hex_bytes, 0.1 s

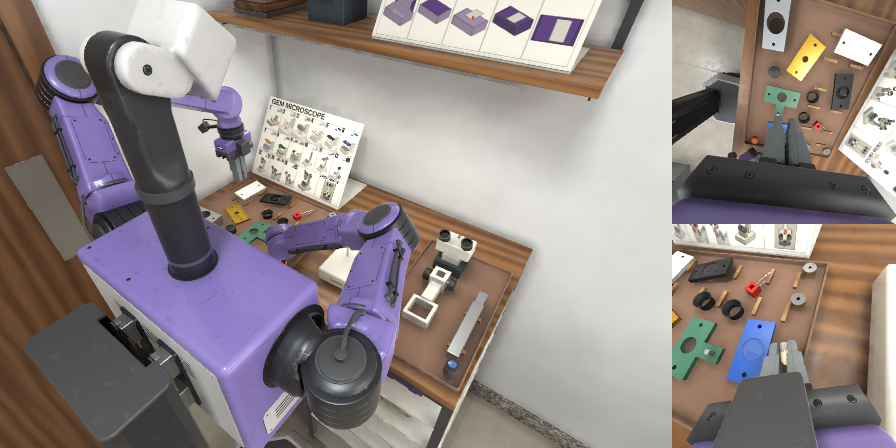R -110 778 843, 12 67 73, 99 -1 -16, 12. L -280 590 929, 0 100 0, 53 0 85, 8. Base. Camera 812, 0 64 77, 100 0 0

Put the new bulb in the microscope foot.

8418067C3800800800E91800800800800800800E7D800800800
